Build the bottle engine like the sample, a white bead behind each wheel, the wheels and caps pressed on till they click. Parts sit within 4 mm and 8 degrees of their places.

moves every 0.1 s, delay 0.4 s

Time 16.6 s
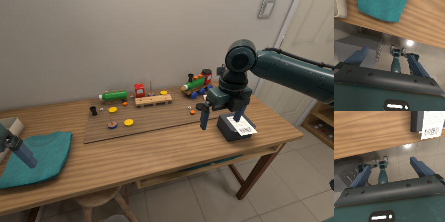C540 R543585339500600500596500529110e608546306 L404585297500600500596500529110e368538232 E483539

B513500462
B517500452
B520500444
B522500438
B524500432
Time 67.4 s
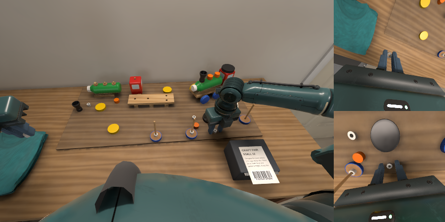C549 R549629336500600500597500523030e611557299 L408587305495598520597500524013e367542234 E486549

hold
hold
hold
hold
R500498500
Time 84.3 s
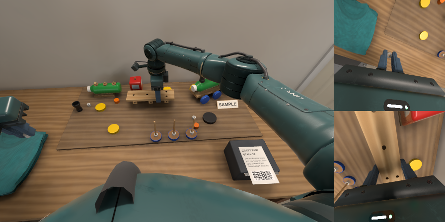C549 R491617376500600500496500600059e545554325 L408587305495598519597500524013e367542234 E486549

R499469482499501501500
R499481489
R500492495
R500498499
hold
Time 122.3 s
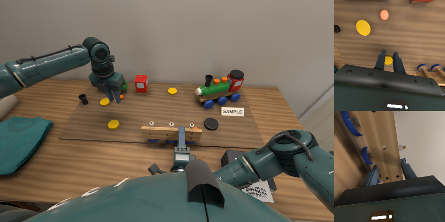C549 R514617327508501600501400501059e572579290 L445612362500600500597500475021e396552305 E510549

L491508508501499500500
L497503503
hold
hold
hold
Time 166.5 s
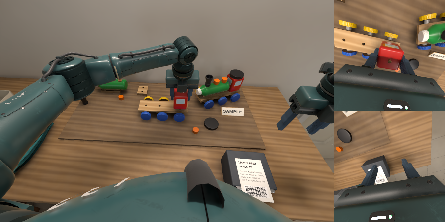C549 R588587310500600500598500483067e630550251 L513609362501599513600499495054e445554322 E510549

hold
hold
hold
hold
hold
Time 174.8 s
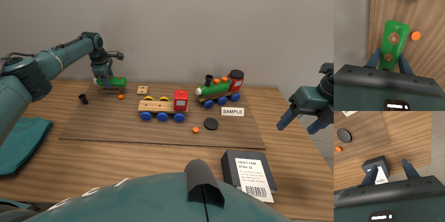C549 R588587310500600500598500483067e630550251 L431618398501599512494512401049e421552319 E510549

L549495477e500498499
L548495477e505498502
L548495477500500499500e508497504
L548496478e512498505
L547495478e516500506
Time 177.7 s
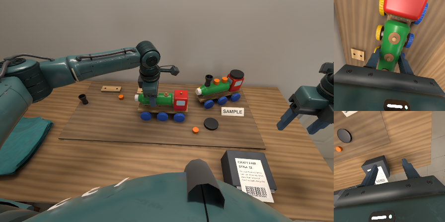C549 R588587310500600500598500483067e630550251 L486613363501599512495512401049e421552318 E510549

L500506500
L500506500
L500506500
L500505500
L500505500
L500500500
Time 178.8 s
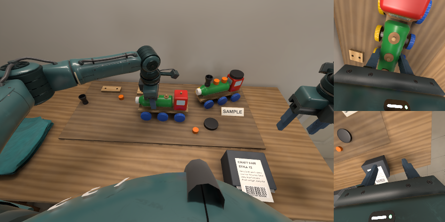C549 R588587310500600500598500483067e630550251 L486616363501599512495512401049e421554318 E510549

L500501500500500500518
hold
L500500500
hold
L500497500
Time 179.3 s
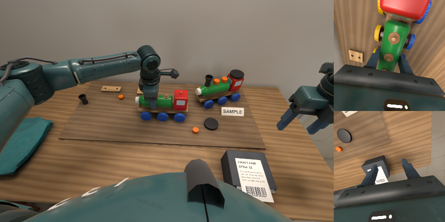C549 R588587310500600500598500483067e630550251 L486616363501599512495512401049e421554318 E510549

L500490500
L500480500
L500468499
L503461497
L513461491499499500500
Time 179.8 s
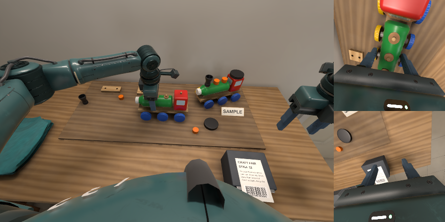C549 R588587310500600500598500483067e630550251 L486615363501599512495512401067e421554318 E510549

L525468484498498500500
L535485478496497500500
L541500474496496501500e531498507
L542507473496496501500
L542508473496496500500
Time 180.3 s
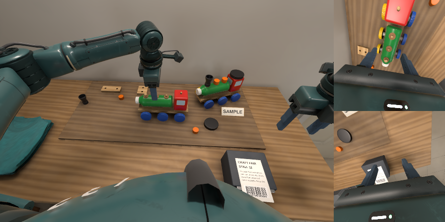C549 R588587310500600500598500483067e630550251 L490597360501599511496512401067e422547320 E510549

L543508472496496499500
L542510473497496499500
L538518476497496500500
L532528480497496500500
L520537488
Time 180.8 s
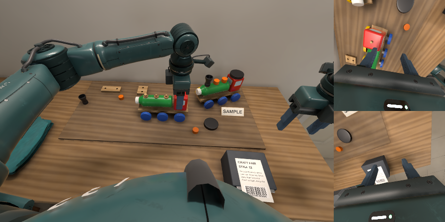C549 R588587310500600500598500483067e630550251 L512598346500600504503504400067e438547323 E510549

L509541495
L502534499e502514496
L500522500e501507498
L500511500
hold
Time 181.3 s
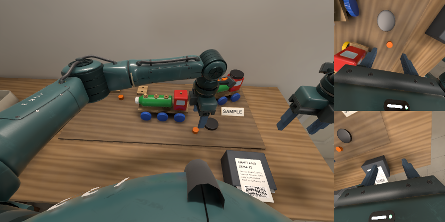C549 R588587310500600500598500483067e630550251 L528612336500600500509500400067e455554321 E510549

hold
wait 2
L500500500500500500473
hold
L500500500
hold
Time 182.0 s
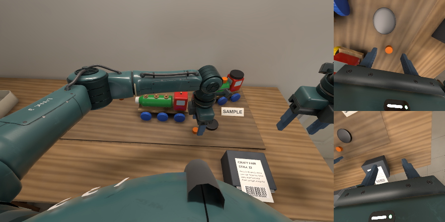C549 R588587310500600500598500483067e630550251 L529620336500600500509500400067e456559320 E510549

hold
hold
L500502500
L500508500
L500515500
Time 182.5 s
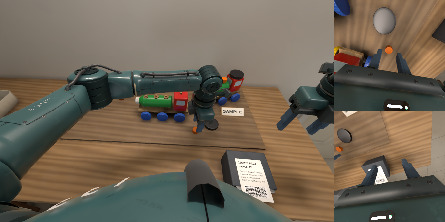C549 R588587310500600500598500483067e630550251 L529620336500600500509500400040e456559320 E510549

L499519501
L499519500
L499515500
L500510500
L500505500
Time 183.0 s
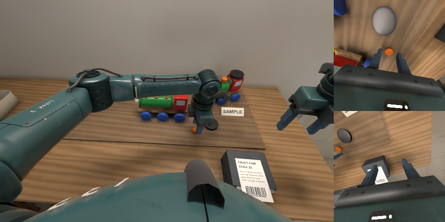C549 R588587310500600500598500483067e630550251 L529625336500600500509500400040e456561319 E510549

hold
hold
L500500501500500500461
hold
hold
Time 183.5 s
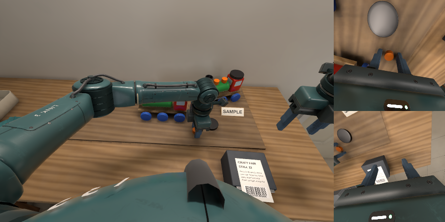C549 R588587310500600500598500483067e630550251 L528631336500600500509500400040e456564318 E510549

L500500500
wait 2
L500498500
L500491500
L500481500
L499469500
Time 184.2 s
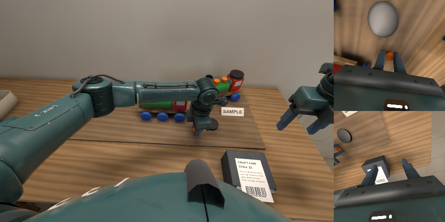C549 R588587310500600500598500483067e630550251 L528631336500600500509500400023e456564318 E510549

L499460499
L500455499e498476507
L498454502
L491456508
L482463516
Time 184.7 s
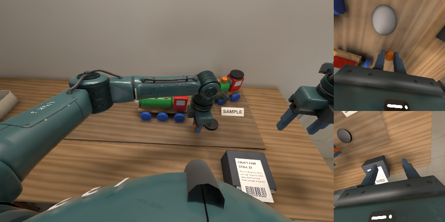C549 R588587310500600500598500483067e630550251 L528623336500600500509500400023e455561319 E510549

L473476525
L468488531
L465495534
L465497534
L467498533
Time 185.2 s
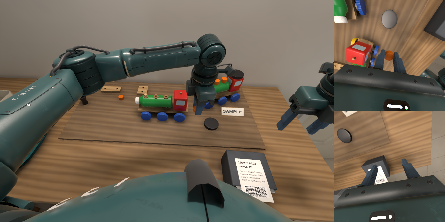C549 R588587310500600500598500483067e630550251 L524599340500600500509500400023e451549323 E510549

L471500529e484495499
L481507518
L491511509
L497509503
hold
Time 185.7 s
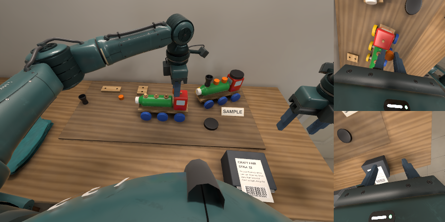C549 R588587310500600500598500483067e630550251 L506595357500600500509500400023e440546323 E510549

L500500500
hold
hold
hold
hold
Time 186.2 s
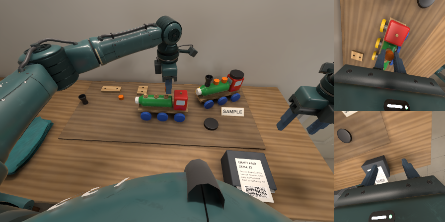C549 R588587310500600500598500483067e630550251 L501599362500600500509500400023e437547323 E510549

hold
L499502500
L497504500
L496505500
L497506500
L498506500
L498506500
L499505500
L500505500
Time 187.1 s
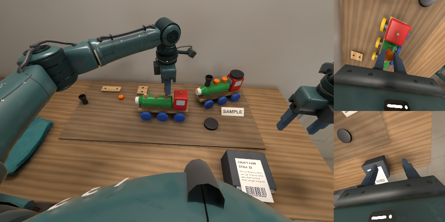C549 R588587310500600500598500483067e630550251 L500600362500600500509500400023e436547323 E510549

L500506500
L500506500
L500506500
L500506500
hold
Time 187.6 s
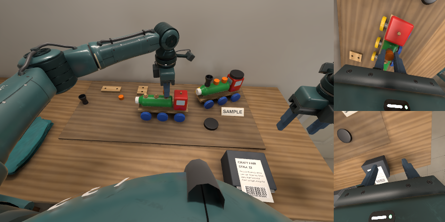C549 R588587310500600500598500483067e630550251 L499603362500600500509500400023e436549322 E510549

L500501500
hold
hold
hold
hold
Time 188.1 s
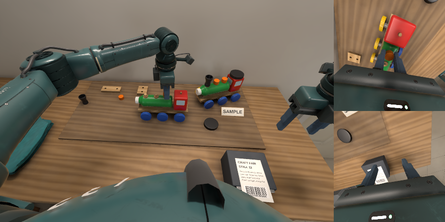C549 R588587310500600500598500483067e630550251 L499606362500600500509500400023e436550322 E510549

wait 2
L500504500
L500509500
L500512500
L500514500
L499514500
L498512500
L498506500
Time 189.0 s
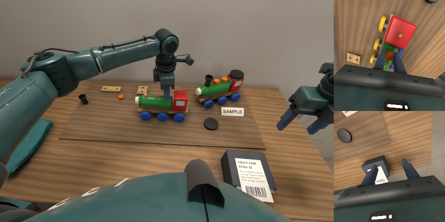C549 R588587310500600500598500483067e630550251 L499607362500600500509500400023e436551322 E510549

L499500500
L499499500
hold
hold
L500499500
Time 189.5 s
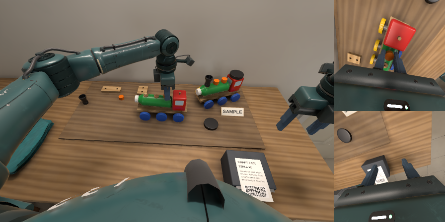C549 R588587310500600500598500483067e630550251 L499607363500600500509500400023e436551322 E510549

L500499500500500500516
hold
hold
hold
L500499500
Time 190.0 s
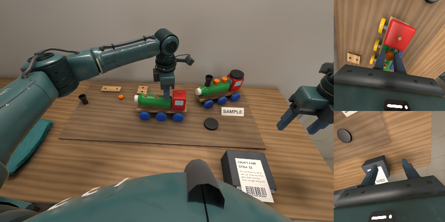C549 R588587310500600500598500483067e630550251 L499607362500600500509500400023e436551322 E510549

L500492500
L498484500
L487480505500498500500
L475482510500496500500e482487499
L462492515500495500500
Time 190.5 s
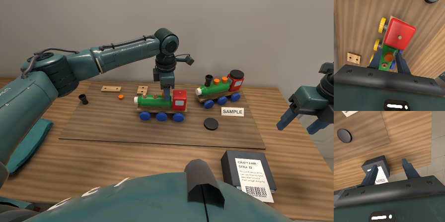C549 R588587310500600500598500483067e630550251 L499606362500600500509500400039e436551322 E510549

L454502519500494500500
L450508520500493500500
L451508520500493500500
L450508520500493500500
L451508520500493500500
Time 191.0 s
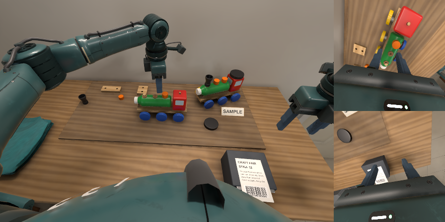C549 R588587310500600500598500483067e630550251 L489598366500600500513500401039e429546322 E510549

L451510520500492500500
L453514520500492500500e489500495
L463525516500495500500
L474534511
L487534505500499501500
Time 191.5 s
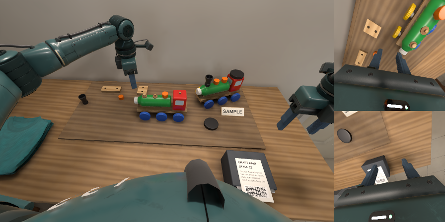C549 R588587310500600500598500483067e630550251 L462602377500600500526500404039e416548318 E510549

L496526502
L501514501501500500500
hold
L500500500
hold
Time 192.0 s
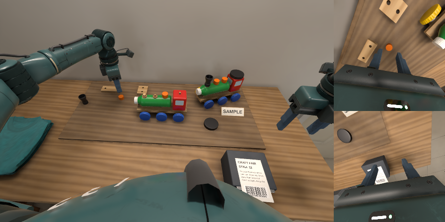C549 R588587310500600500598500483067e630550251 L445616384500600499534499406039e414552316 E510549

hold
hold
L499507499
L499514498
L499519498
L500519499
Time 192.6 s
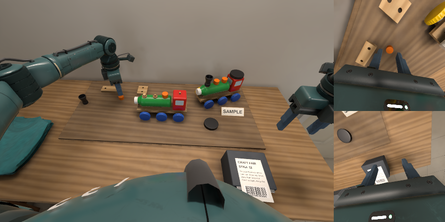C549 R588587310500600500598500483067e630550251 L445620384500600500534500406039e415554316 E510549

L500517500
L500512500
L500506500
L500502500
hold
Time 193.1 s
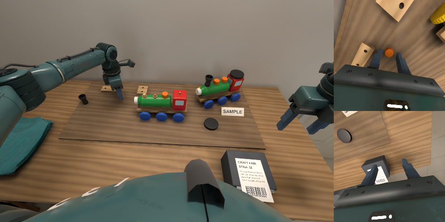C549 R588587310500600500598500483067e630550251 L444627383500600500534500406039e416557315 E510549

hold
L500500500500500500461
hold
hold
hold
hold
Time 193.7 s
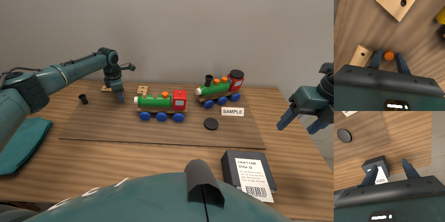C549 R588587310500600500598500483067e630550251 L444631383500600500534500406039e417559315 E510549

hold
L500495500
L500487500
L500476500
L500464500
L502455498e490478501
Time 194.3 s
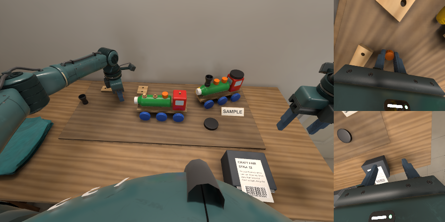C549 R588587310500600500598500483067e630550251 L444631383500600500534500406023e417559315 E510549

L507453496
L518459491
L532472486
L542483482
L546491480
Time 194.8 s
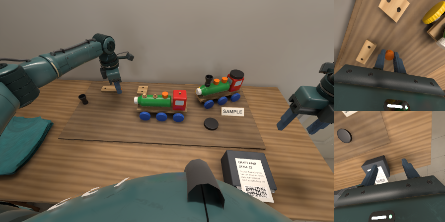C549 R588587310500600500598500483067e630550251 L445615383500600501534500406023e413552315 E510549

L546495479e515498507
L547496479
L547495480
L544496481
L537496483
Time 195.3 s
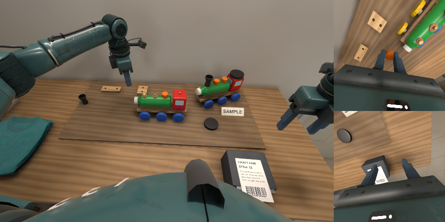C549 R588587310500600500598500483067e630550251 L462601376500600500534500406023e415547317 E510549

L529497487
L517498493
L507500497
hold
L500500500
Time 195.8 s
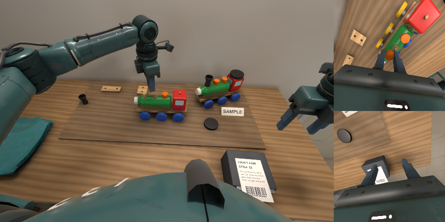C549 R588587310500600500598500483067e630550251 L486599365500600500534500406023e425548321 E510549

hold
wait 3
L496503499
L492506499
L492508499
L496508499
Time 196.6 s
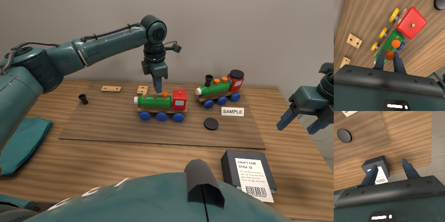C549 R588587310500600500598500483067e630550251 L491598363500600500534500406023e428548321 E510549

L498508499
L499507500
L500506500
L500506500
L500506500
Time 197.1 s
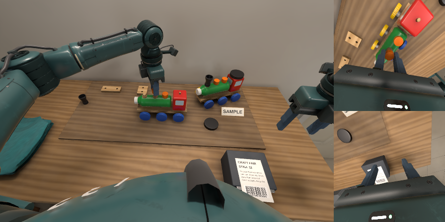C549 R588587310500600500598500483067e630550251 L488602363500600500534500406023e426549320 E510549

L500506500
hold
L500501500
hold
hold
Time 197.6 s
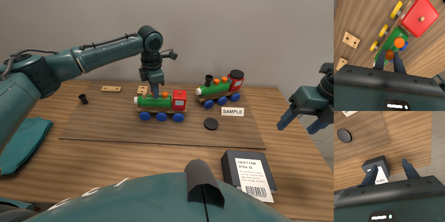C549 R588587310500600500598500483067e630550251 L488605363500600500534500406023e426551320 E510549

L500504500e501498501
L500508500
L500511500
L499515500
hold
L498513500
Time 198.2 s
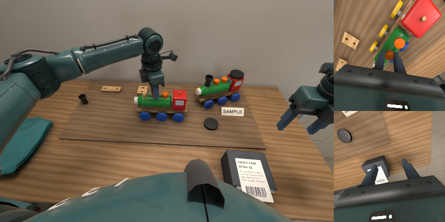C549 R588587310500600500598500483067e630550251 L488606363500600500534500406023e426551320 E510549

L498508500
L498502500
L498501500
L499501500
hold
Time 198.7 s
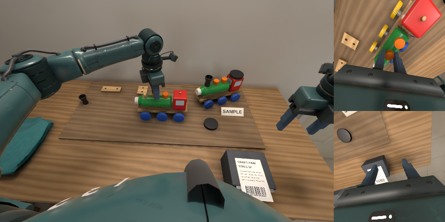C549 R588587310500600500598500483067e630550251 L488607363501600501534500406023e426551321 E510549

hold
L500501500500500501523
hold
hold
hold
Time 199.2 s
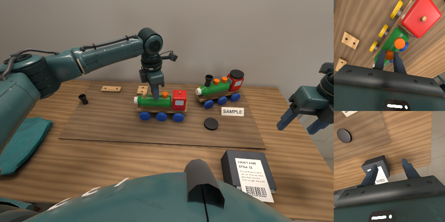C549 R588587310500600500598500483067e630550251 L488606363500600500534500406023e425551320 E510549

L500498500
L500492500
L498485500
L488480502
L476481504
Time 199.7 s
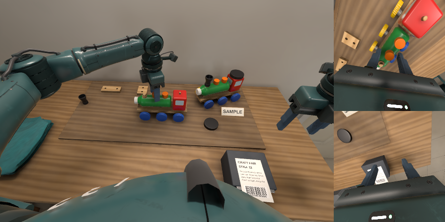C549 R588587310500600500598500483067e630550251 L488607363500600500534500406046e426551320 E510549

L463492506
L455504508
L451509508e469500487
L450510508e470499486
L451510508e474501486
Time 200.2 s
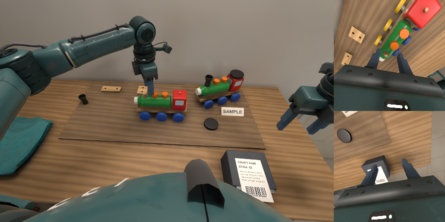C549 R588587310500600500598500483067e630550251 L480599364500600501534501406046e422548320 E510549

L450511508e475500485
L449510509
L450509509
L451509508
L451509508
